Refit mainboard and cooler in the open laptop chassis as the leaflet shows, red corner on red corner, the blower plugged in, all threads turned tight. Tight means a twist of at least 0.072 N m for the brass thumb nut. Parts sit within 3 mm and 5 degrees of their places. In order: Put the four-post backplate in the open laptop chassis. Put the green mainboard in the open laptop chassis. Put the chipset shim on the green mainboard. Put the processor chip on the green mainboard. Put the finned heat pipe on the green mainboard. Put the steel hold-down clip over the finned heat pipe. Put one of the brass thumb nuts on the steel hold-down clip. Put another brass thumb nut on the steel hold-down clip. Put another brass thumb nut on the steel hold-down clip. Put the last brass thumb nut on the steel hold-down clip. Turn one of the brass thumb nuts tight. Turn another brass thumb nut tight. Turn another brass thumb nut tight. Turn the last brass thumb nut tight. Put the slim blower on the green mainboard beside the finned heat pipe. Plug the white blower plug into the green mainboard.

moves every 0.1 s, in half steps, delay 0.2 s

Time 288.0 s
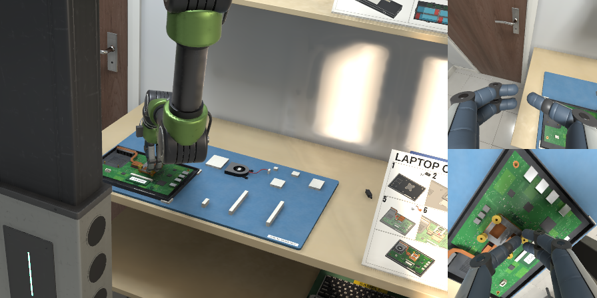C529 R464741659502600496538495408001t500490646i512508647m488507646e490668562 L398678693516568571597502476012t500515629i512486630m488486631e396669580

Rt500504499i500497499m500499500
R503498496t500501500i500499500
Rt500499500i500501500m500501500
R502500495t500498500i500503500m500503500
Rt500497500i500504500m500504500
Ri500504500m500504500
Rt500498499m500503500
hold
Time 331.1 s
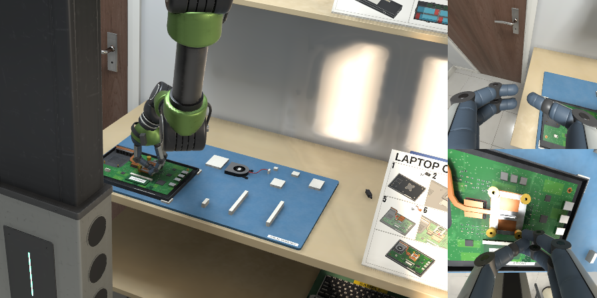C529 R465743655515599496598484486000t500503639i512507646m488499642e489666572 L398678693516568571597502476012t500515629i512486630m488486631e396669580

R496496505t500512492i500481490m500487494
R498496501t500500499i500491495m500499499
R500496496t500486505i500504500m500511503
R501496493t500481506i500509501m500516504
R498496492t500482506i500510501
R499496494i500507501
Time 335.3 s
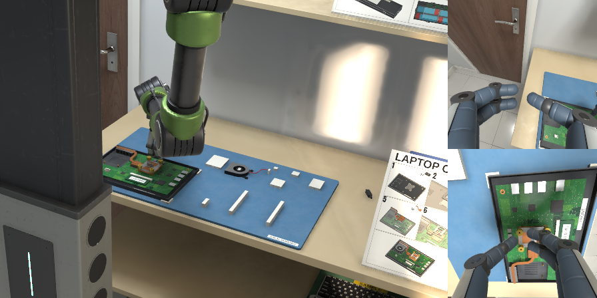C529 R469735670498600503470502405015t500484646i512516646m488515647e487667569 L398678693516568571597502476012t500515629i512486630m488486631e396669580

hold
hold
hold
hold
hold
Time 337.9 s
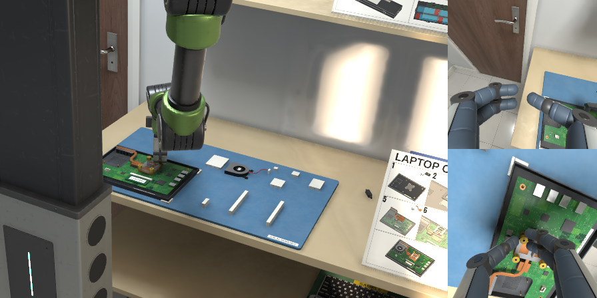C529 R469741672500600495502495400007t500487646i512511647m488512647e488667574 L398679693516568571597502476012t500515629i512486630m488486631e396670580

R503498496500548500500t500504498i500496498m500496498
R503498496500584500500t500507496i500494497m500494497
R503498496500616500500m500495498
R503498496502632499500
R503498496502642499500m500498499
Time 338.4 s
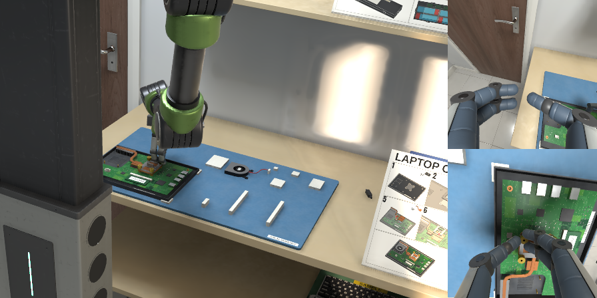C529 R470741671498600494470494405002t500489645i512509646m488508646e486666576 L398679693516568571597502476012t500515629i512486630m488486631e396670580

R502496495501644497500
R502496495501646497500
R501496493499646498500
R499496494499646498500
R499496494499644498500
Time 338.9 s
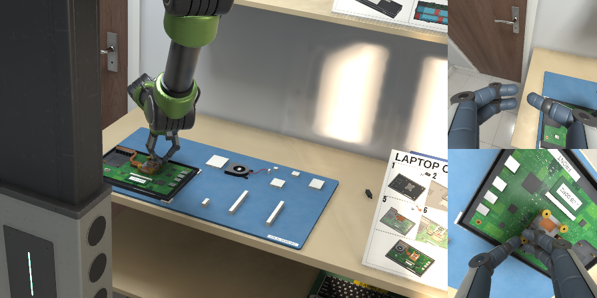C529 R470742671494600499403494476001t500490645i512508646m488507646e481661587 L398679693516568571597502476012t500515629i512486630m488486631e396670580

R497496495499644498500
R497496495498644501500
R495494496498646501500
R495496496499646503500
R494496497499646503500
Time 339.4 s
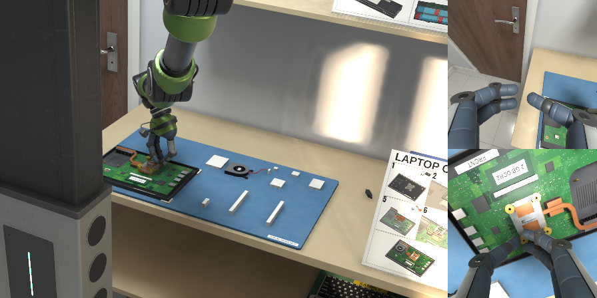C529 R470742670497600505431495572001t500489645i512508646m488507646e479650603 L398679693516568571597502476012t500515629i512486630m488486631e396670580

R494496497499646503500
R493494499499644503500
R494496501501644502500
R495496503501646502500
R495496503502646504500m500496499
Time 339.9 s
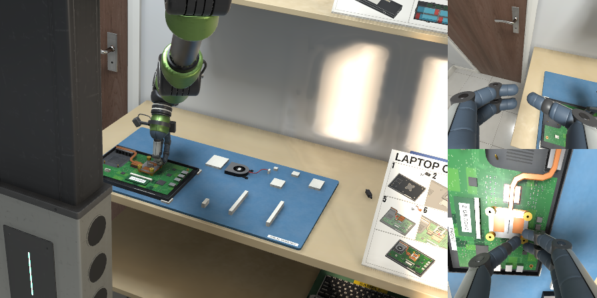C529 R469742670503600505529494596001t500489645i512508646m488507646e484648607 L398679693516568571597502476012t500515629i512486630m488486631e396670580

R497496504502646504500
R497496504502644504500
R499496503501644502500
R500496504503644501500
R502496504503646501500
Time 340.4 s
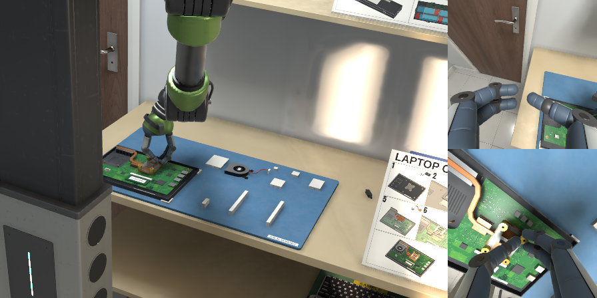C529 R469741671506600500597494522001t500489645i512508646m488507646e489658594 L398679693516568571597502476012t500515629i512486630m488486631e396670580

R502496504503644501500
R503496501503640501500
R503498501503630501500
R501498502504610500500
R500498500503570501500
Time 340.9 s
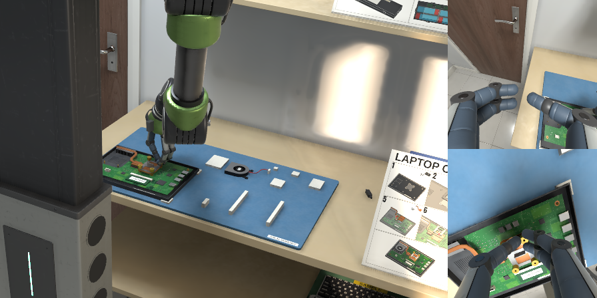C529 R469741671504600495568493427001t500490645i512508646m488507646e490665579 L397679693516568571597502476012t500515629i512486630m488486631e396670580

R500496500503534501500
hold
hold
hold
Rt500506498m500496498
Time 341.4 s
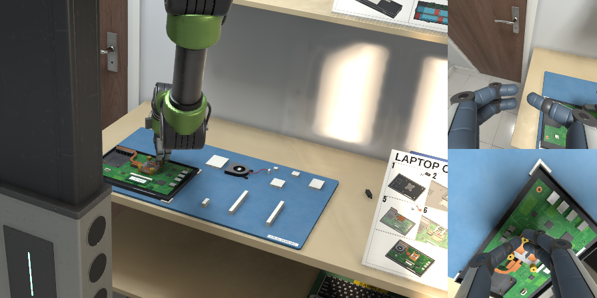C529 R469741672502600495534495406001t500490645i512509646m488508647e489666575 L398679693516568571597502476012t500515629i512486630m488486631e396670580

Rt500504498i500497498m500498498
R500498496t500499500i500501499m500501499
Rt500496501i500504500m500504500
Rt500495501i500504500m500505500
Rt500495500i500504500
R500498496500498500500t500498500m500504500
R500498496500468500500m500501500
R500496496500430500500i500500501
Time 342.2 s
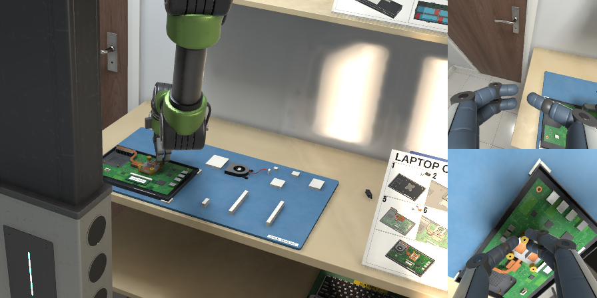C529 R469741672502600495534495406011t500485645i512513646m488513646e489666575 L398679693516568571597502476012t500515629i512486630m488486631e396670580

R501496497500394500500i500499500
R499494498500372500500i500499500
R499494498501360502500
R499494498501356502500
R498496496499354503500
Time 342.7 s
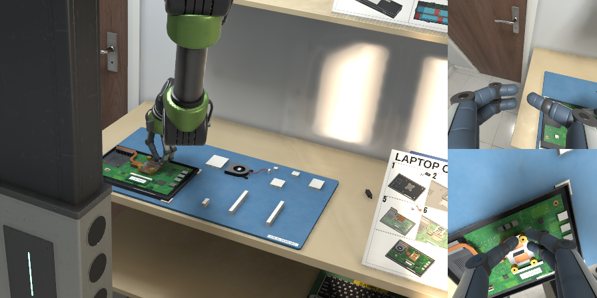C529 R469741671506600496581493442011t500485645i512514647m488514646e490665578 L398679693516568571597502476012t500515629i512486630m488486631e396670580

R498496496499354503500
R498496496499354503500
R500496496498354501500
R502498495498354501500
R502496495498354501500
